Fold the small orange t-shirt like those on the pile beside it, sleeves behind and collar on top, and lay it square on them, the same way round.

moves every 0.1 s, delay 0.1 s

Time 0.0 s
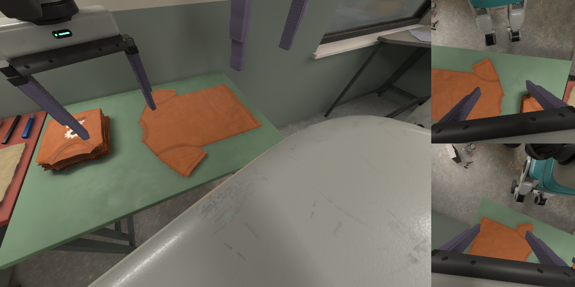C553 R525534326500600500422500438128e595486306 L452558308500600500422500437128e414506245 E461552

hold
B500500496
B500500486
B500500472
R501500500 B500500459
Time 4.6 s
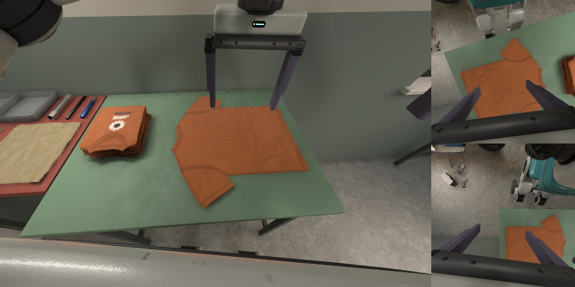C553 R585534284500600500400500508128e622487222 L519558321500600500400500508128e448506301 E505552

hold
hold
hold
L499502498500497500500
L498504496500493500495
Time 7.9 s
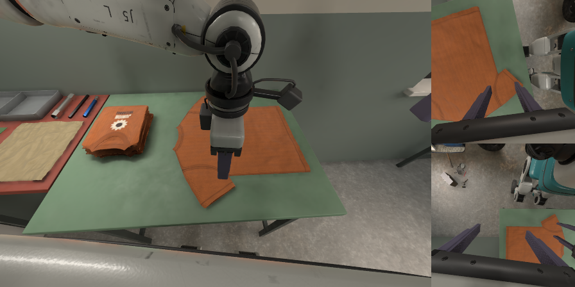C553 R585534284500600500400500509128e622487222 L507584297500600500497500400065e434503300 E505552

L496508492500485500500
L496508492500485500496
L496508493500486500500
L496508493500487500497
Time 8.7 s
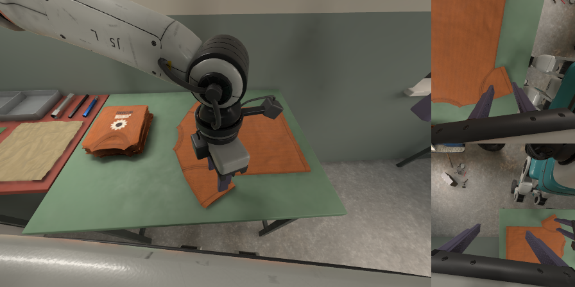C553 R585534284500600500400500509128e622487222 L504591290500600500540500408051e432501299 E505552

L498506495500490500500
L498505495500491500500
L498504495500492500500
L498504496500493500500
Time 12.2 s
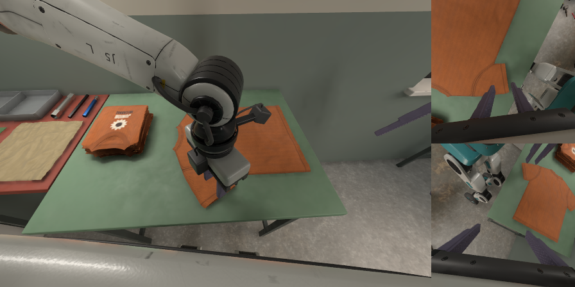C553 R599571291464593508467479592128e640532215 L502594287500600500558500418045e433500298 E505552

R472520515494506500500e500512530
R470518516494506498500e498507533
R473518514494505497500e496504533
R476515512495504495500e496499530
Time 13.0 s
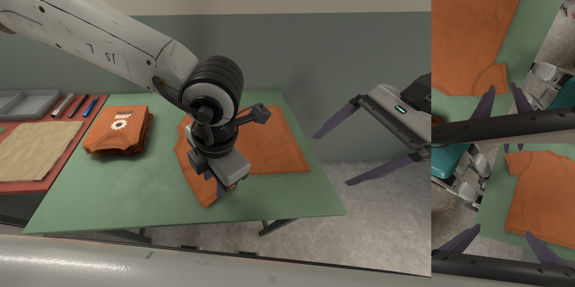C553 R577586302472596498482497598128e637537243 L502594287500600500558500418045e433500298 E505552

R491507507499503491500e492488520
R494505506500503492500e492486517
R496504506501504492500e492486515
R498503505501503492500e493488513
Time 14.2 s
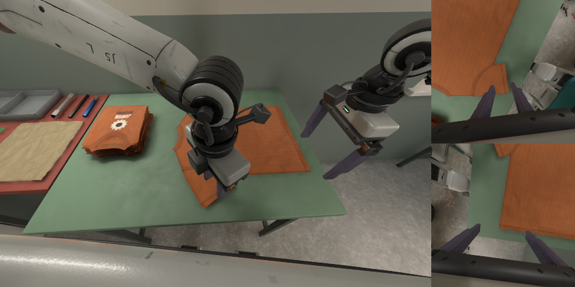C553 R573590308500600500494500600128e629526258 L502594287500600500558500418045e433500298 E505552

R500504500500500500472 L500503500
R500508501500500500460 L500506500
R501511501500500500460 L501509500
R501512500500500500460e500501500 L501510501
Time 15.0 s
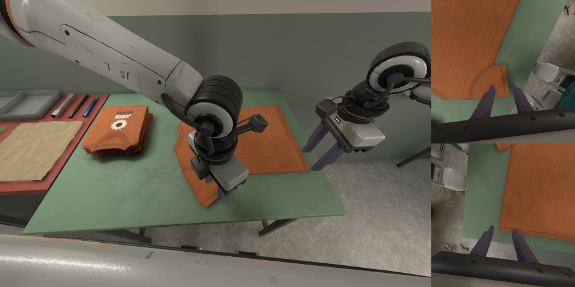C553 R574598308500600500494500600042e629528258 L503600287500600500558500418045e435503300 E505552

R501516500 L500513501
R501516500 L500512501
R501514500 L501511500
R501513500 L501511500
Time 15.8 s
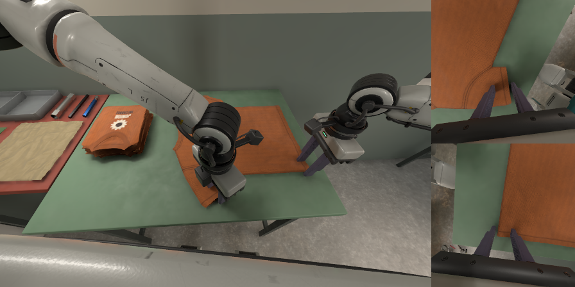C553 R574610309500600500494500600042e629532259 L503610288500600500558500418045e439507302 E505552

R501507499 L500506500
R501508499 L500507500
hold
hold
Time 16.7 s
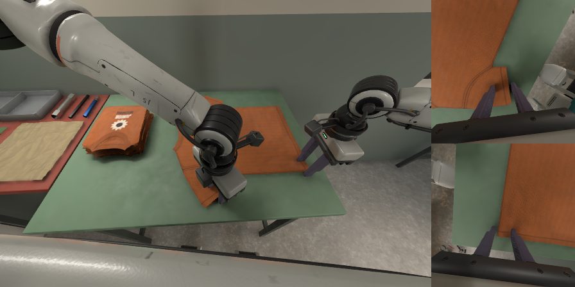C553 R574610309500600501494499600042e630532259 L503610288499600501558501418045e440507302 E505552

hold
hold
R500503499
hold
R500503500499500500494 L499503500499500500493
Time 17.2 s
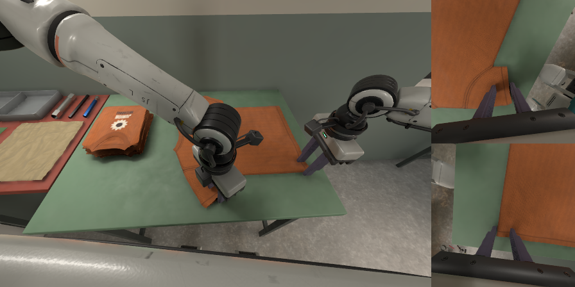C553 R574610309500600501494499600037e630532259 L503610288500600501558501418039e439507302 E505552

R500503501 L499503501
R500503501499500500494 L498503502499500500495
R500503502 L497503503
R500503502499500500495 L497503503499500500494
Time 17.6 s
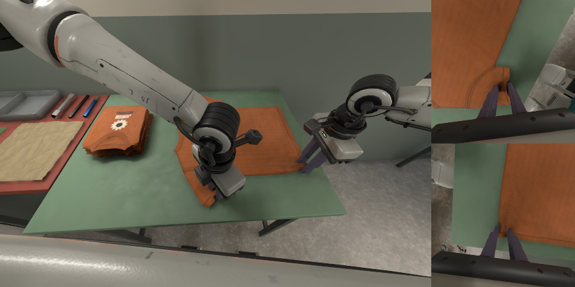C553 R574610310500600501494499600025e629532259 L503610289500600500558500418027e438508302 E505552

R500503503 L497503503
R500503503499500500494 L498503502500500500495
R500503503 L497503503
R500503503499500500496 L497503503499500500494
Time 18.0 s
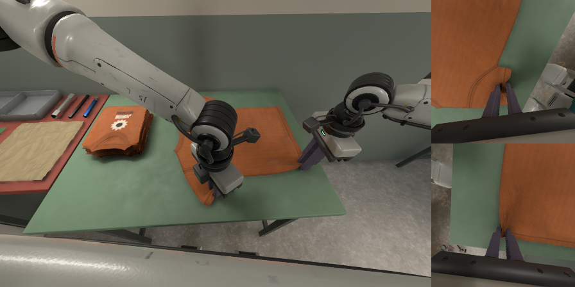C553 R574610311500600500494500600014e629532260 L502610290500600501558500418016e437508302 E505552

R500503503 L497503503
R500503503500500500497 L498503503500499500497
R500503503 L497503504
R500503503499500500495 L497503503
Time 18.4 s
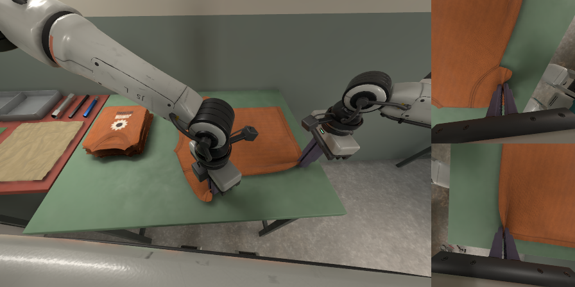C553 R574610312500600501494500600005e628532261 L501610291500600500558500419006e436508302 E505552

R500503503 L497503503
R500504502 L498503503
L498503502
hold
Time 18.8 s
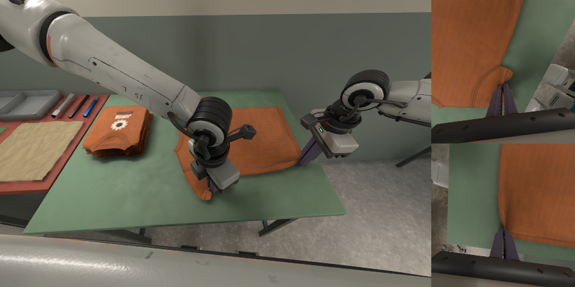C553 R574610313500600500494500600004e628532262 L501610292500600500558500419006e435508302 E505552

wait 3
R500502501499500500500 L499498501498503500500
R500500501498500500500 L499492502497505500500
R500498501497500500500 L500488503498505500495
R500495501497500500500 L500486503498506500500
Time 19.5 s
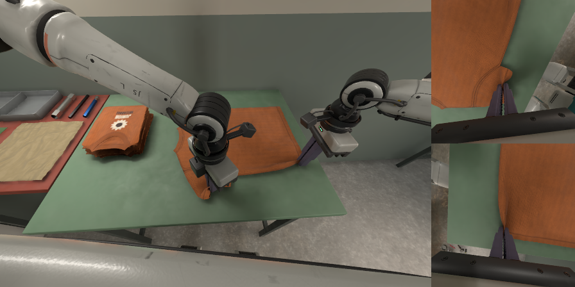C553 R574610313500600498494502600004e627532262 L500609292500600498555498417005e433508302 E505552

R500494502496500500500 L500484504497507500500
R500493503496500500500 L499483507497508500500
R500493503496500500500 L499482509496508500500
R500493504496500500500 L499482511496509500500
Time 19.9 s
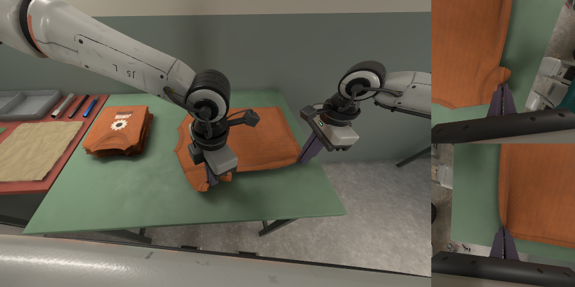C553 R574608314500600493494507600004e625531265 L500602294500600494546495411003e430507301 E505552

R500493505495500499500 L499482513496509500500
R500493506495500499500 L499483516496509500500
R500494508495500500500 L500483519496510500500
R499494508494500500500 L499484522496511500500
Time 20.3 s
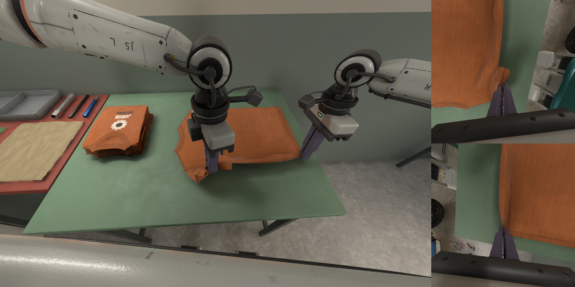C553 R574604316501599486494514599004e622530269 L500593300499599488534489406003e428508301 E505552

R499494508494500499500 L499486524496511500500
R499494509495500499500 L498489526496511499500
R500495510495500500500 L498491527496512499500
R500496511494500500500 L498493529496512500500
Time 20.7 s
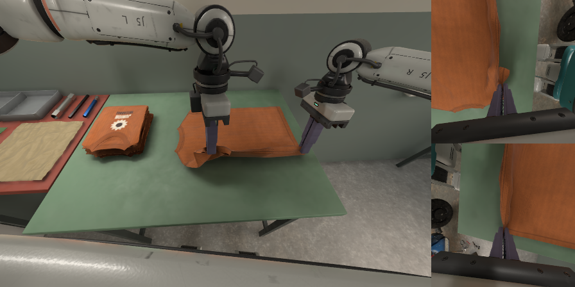C553 R574601320501597477494523597004e617529275 L499587311497598481518482403003e430511302 E505552

R499498511494500499500 L499497529495511500500
R499499511495500499500 L499500529495511500500
R500499510495500499500 L498504528496512500500
R500500509495500499500 L499506527497512500500
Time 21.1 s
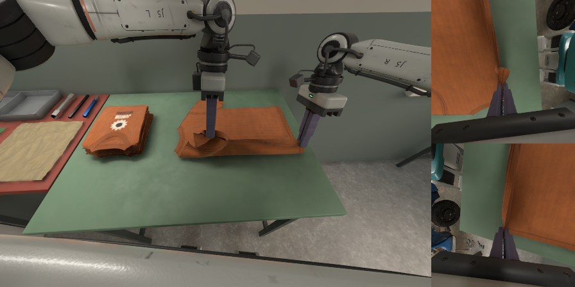C553 R573600325502595469495531595004e610530281 L498585323494596474501474403003e437515305 E505552

R499502509495500500500 L499509526497511500500
R499503508495499500500 L499511523496511500500
R500504507495499499500 L499513520496510499500
R500504507495500499500 L499515518497510499500
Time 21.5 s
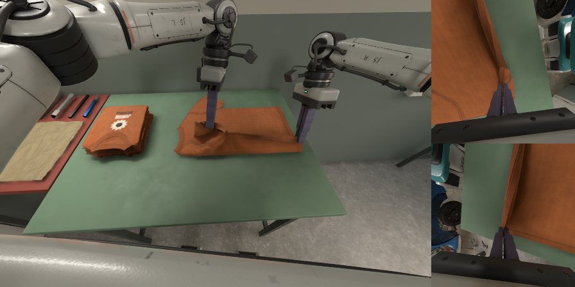C553 R573601329502592461494539592004e602532286 L498589334489594469484468407003e448522306 E505552

R500505506495500499500 L499516515497510500500
R500505504496500500500 L499516513497509500500
R500505503496500500500 L499516510497509500500
R500505503496500499500 L499516508498508500500
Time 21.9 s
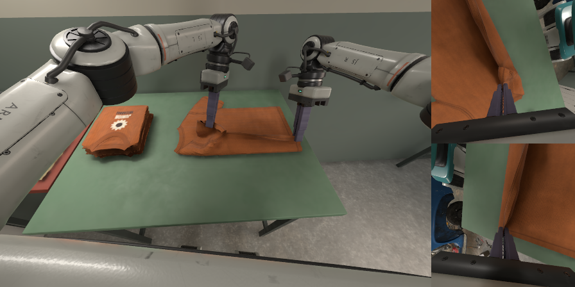C553 R573602331503589454495546589004e594534291 L497595341485593465471462412003e462530305 E505552

R500505502496500499500 L500514504498507500500
R500505501497500500500 L500507501
hold
L499500500
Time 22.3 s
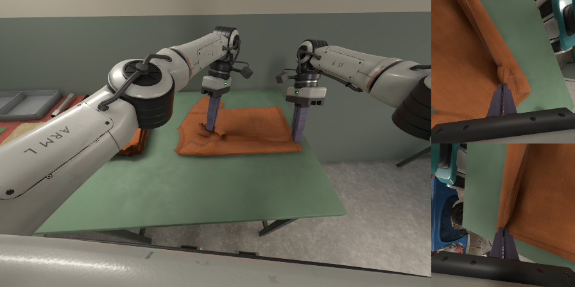C553 R573605332503586449495551586004e587537293 L497601343482592464462460417003e475537300 E505552

hold
hold
hold
L500503502501502499500
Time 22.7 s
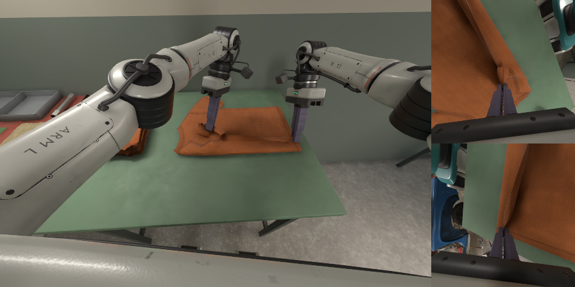C553 R573605332503586449495551586004e587537294 L497601343482592464462460417003e475537301 E505552

R500501500501500500500 L501505502503503498500
R500501501502500500500 L501506501504503497500
R500501501502500500500 L500507501504503496500
R500501500502500500500 L501507501504503496500
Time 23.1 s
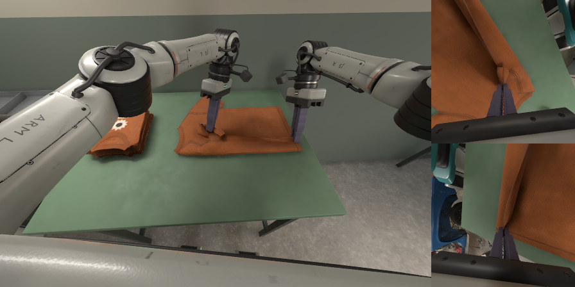C553 R573605332503587451495549587004e588537293 L497603344483594469458465416003e465534304 E505552

R500501500502500500513 L501505501503503497512
R500500500503500500500 L501503501
R500500501504500501523 L501501501501500499522
R500501502506500501500 L501501501502500499500
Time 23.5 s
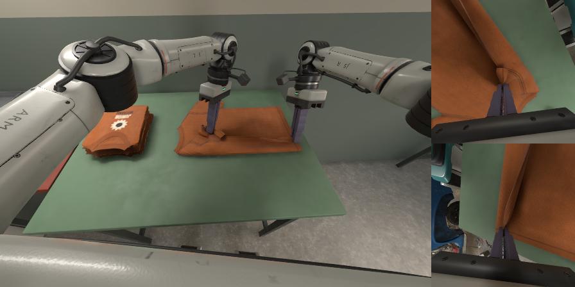C553 R573606332503589455495545589008e591536292 L498605344486595473454469417012e459533306 E505552

R499501503508500501500e517491492 L501501503504500498500
R499500504510500501500 L502501504505500497500
R500501506511500501500 L502501506507500496500
R499501509511500501500 L504501508508500496500e485489501
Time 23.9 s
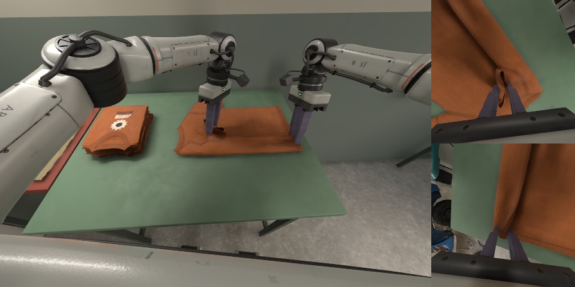C553 R573606334502594467494533594027e599533288 L498606345489597479453477415025e454531307 E505552

R499501511511500501500 L506501510508500496500
R500501512512500501500 L507501511508500495500
R500501512513500501500 L506500512508500495500
R499500512514500501500 L506499512507500496500
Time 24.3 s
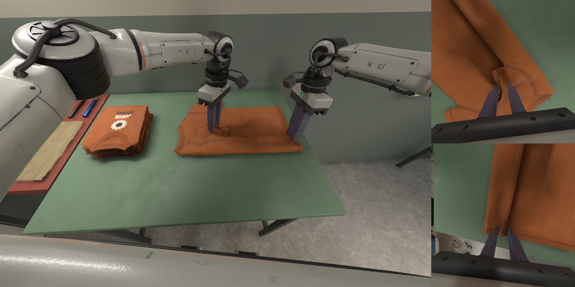C553 R572606339501599485494515599027e606531284 L501606350496600492452491413025e448528307 E505552

R499499512513500501500 L506499511507500496500
R499497512508500501500 L506498510
R499494511 L505494510502500499500
R499488511 L505489508
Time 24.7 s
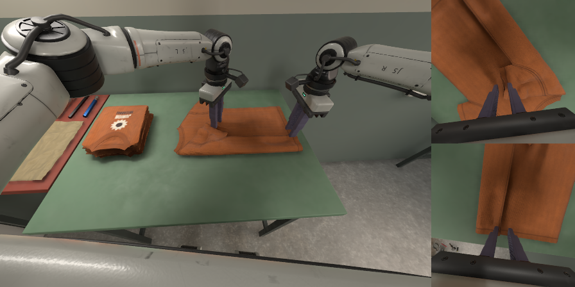C553 R572605344500600500494500600027e611530280 L504605355500600500452500412025e446527307 E505552

R499482510 L503482506
R499474509 L502473504
R500470509 L502469503
R500469509 L501469501
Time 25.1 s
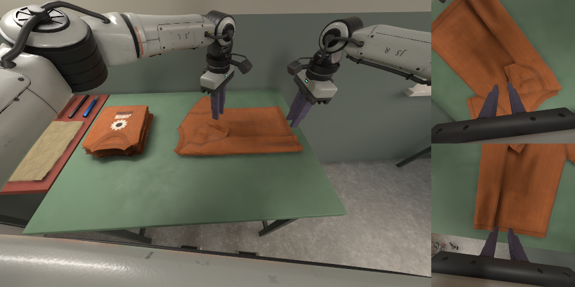C553 R572596349500600500493500600027e608527282 L505596357500600500452501412025e449524306 E505552

R499473507 L500473500
R500484504 L500484500
hold
hold
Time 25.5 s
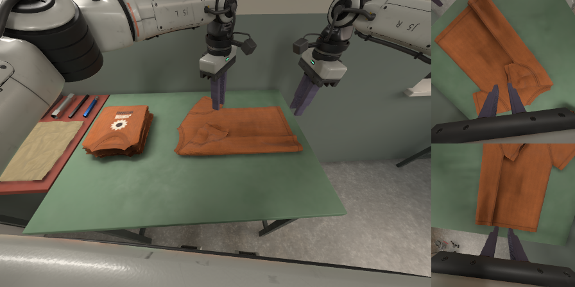C553 R572587351500600500494500600027e605523284 L505586357500600500452501412025e450519305 E505552

hold
R500500500 B501500499
B510500494
B525500486
B538499478
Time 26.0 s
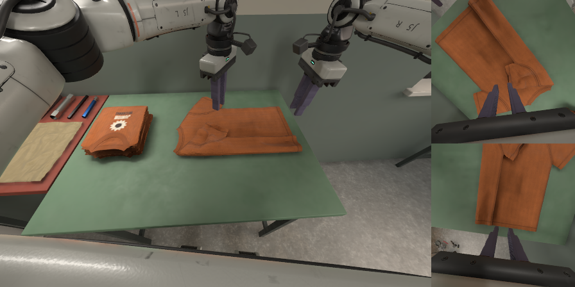C552 R572586351500600500494500600027e605523284 L505586358500600501452501412025e451519306 E505552

R501502502 B543499474
B539499477
B526500485
R499499499 L499499499
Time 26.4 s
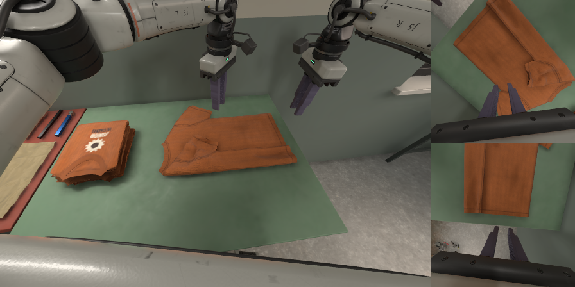C553 R572587351500600500494500600027e605523283 L505587357500600500452500412025e450519305 E505552

hold
R500500500 B496500503
L500501501 B491499506
hold
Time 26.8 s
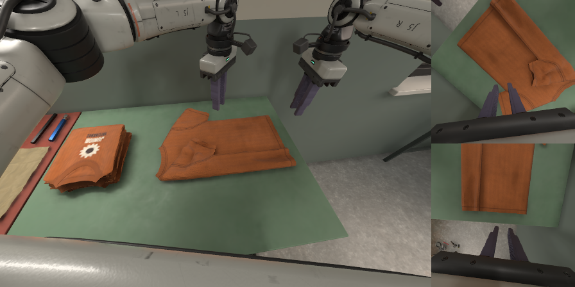C553 R572587351500600500494500600027e605523283 L505587357500600500452500412025e451519305 E505552

hold
hold
hold
hold
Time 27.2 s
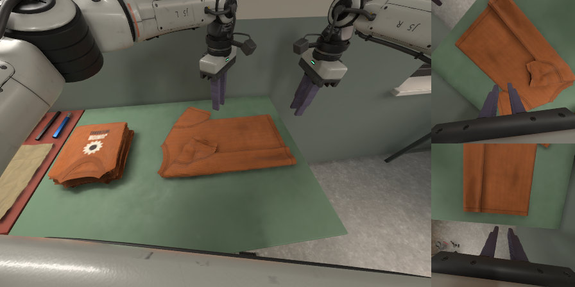C553 R572587351500600500494500600027e605523283 L505587357500600500452500412025e450519305 E505552

hold
hold
hold
hold
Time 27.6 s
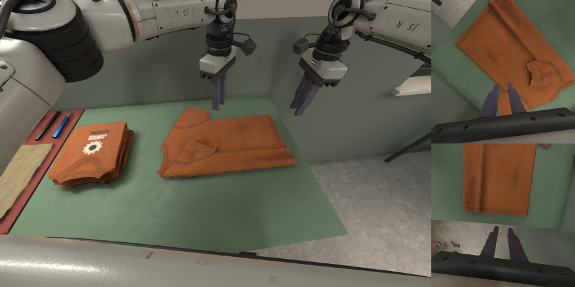C553 R572587351500600500494500600027e605523284 L505587358500600500452500412025e450519305 E505552

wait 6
R497503504 L495503504500500500503
R493507508500499500504 L490507509500499500506
R490510511 L486511512
R488512513500498500508 L484512514500499500510
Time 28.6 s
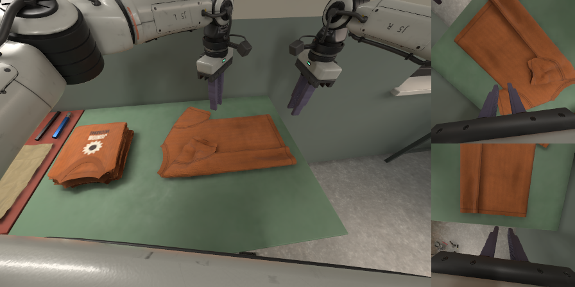C553 R570589353500600500493500600027e603524285 L502589360500600500453500412025e450520306 E505552

R487513515 L482512516500499500500
R487514516500498500503 L481513517500498500504
R487514516 L481515517500498500500
R486513516501498500503 L481514517500499500503
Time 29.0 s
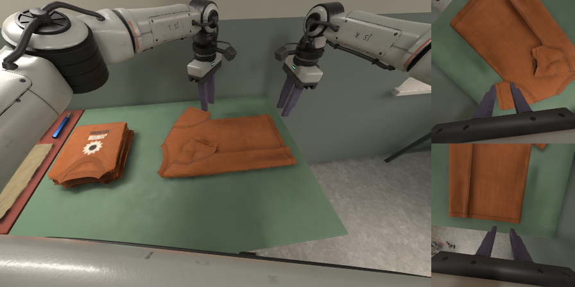C553 R564595360499600499490501599038e594527290 L494594367500600500455500411039e449524306 E505552

R487513515501498499500 L482513516500499500500
R488512514501498499500 L484512515
R490510512 L487510513501499501500
R492507510500499500500 L489508510
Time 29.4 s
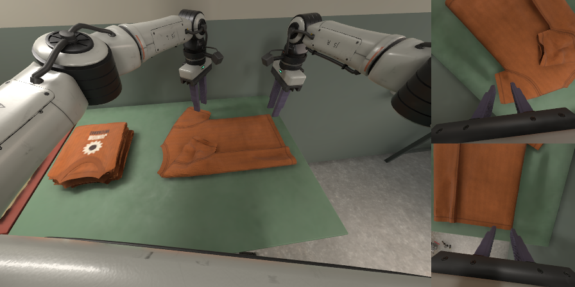C553 R558600366500600500487500599041e583531295 L486600374501600500456500410042e452530307 E505552

R495504506 L494504506500499500500
L498502502500499500503
hold
L500499500
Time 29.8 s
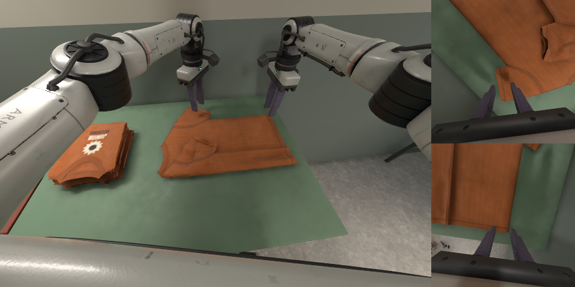C553 R557602368500600499486501599041e576533296 L484602376500600500457500410042e455533306 E505552

R500500500
hold
hold
R500503500 L500503500
R500507500 L500507500
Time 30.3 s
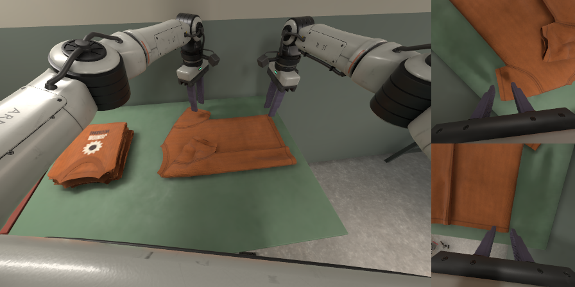C553 R557602368500600500486500599041e576533296 L484602376500600500457500410045e455533307 E505552

R500511500 L500511500
R500512500 L499512500
R500513500 L499513500
R500512500 L499513499
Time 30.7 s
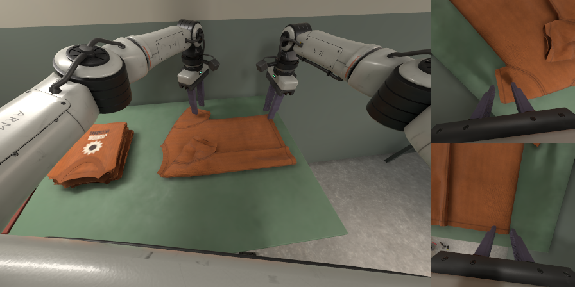C553 R557606368500600500486500599041e576535296 L484606376500600500457500410045e455535307 E505552

R500510500 L500511500
R499508500 L499508500
R499505500
L500504500
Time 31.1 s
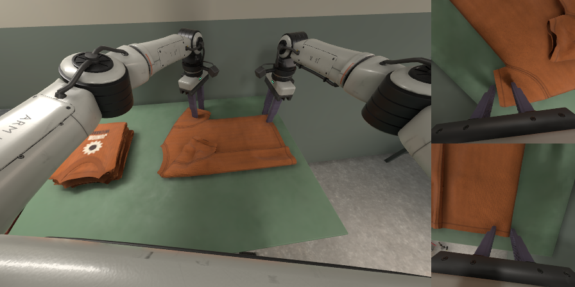C553 R557610369500600500487500599041e576537296 L484610376500600500457500410045e454537307 E505552

hold
R500504500500500501495 L500504500500500500494
hold
R499504500500500500500
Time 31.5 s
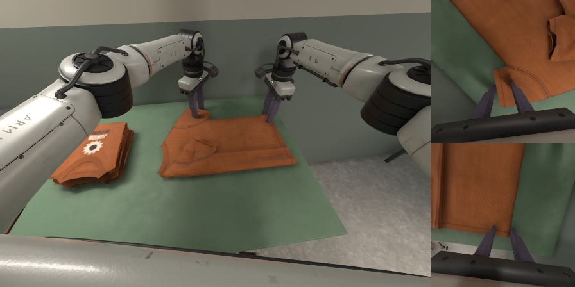C553 R557610369500600500486500599041e576537297 L484610376500600500457500410045e454537307 E505552

hold
hold
hold
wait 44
R500504500500500501495 L500504500500501500493
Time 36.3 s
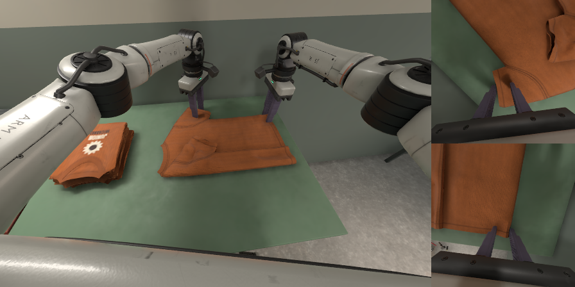C553 R557610369500600500486500599036e576537297 L484610376500600500457500410039e454537307 E505552

R500504499 L500504499
R500504498500500500490 L499504498500500500490
R500504498 L499504497
R500504498501500500495 L499503498500500499490
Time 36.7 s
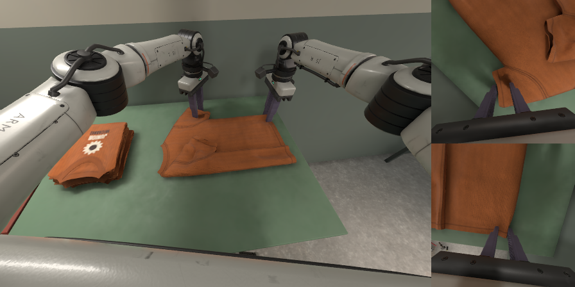C553 R557610368500600500486500599025e577537296 L483610375499600500457500410029e452536307 E505552

R501504497 L499503498500500499491
R501504497500500500494 L499504498500500500490
R501504497 L499504498
R501504497499500501496 L498504497500500500494
